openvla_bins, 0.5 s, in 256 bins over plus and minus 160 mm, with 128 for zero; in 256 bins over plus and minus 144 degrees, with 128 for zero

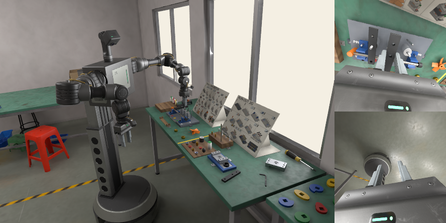R -222 168 1253, 7 93 36, -48 35 -81, 41. L 154 -68 2018, 7 93 36, 34 32 -89, 23. Base. Camera 810, -7 -93 -36

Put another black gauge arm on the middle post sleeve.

128 128 128 128 128 128 95 127 135 127 128 128 128 1 128 128 128
